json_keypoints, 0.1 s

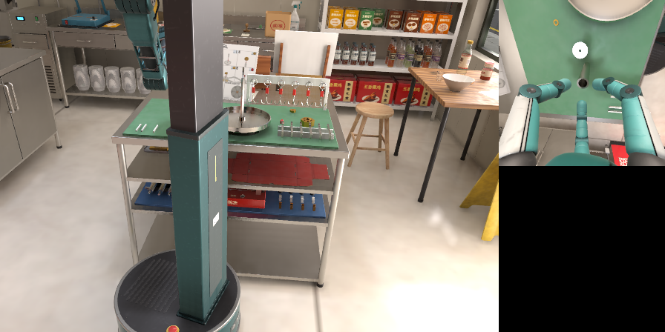R 182 -486 999, -3 -12 -99, 24 96 -12, 39, tips 0 -28 152, 24 14 152, -24 14 153. Base. Camera -663 1072 1558, 28 -82 -49, -94 -34 4
{"arm": {"points": [185.7, -471.7, 1118.5, 174.8, -514.8, 1003.1, 189.0, -457.7, 995.7], "thumb": [0.0, -28.3, 152.3], "index": [24.1, 13.9, 152.4], "middle": [-24.0, 13.9, 152.9]}, "base": [0.0, 0.0, 0.000]}

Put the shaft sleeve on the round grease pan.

{"arm": {"points": [183.9, -473.3, 1108.4, 173.1, -516.4, 993.0, 187.3, -459.2, 985.6], "thumb": [0.0, -28.4, 152.3], "index": [24.1, 13.8, 152.4], "middle": [-23.5, 14.0, 152.9]}, "base": [0.0, 0.0, -0.001]}
